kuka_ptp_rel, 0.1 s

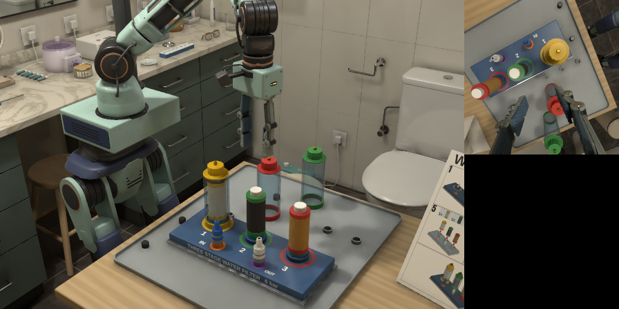R joints -43 48 -77 92 47 79 60, 532 -48 244, -1 -1 -100, -98 19 1, 57. Torso joints 435. Base. Camera 1167 -946 794, -55 70 -47, 79 61 -2

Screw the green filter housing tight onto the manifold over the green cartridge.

PTP_REL {A1 0.03, A2 -0.57, A3 1.90, A4 -1.40, A5 -0.78, A6 -0.49, A7 -6.81}
SET_torso({t1 -1.4})
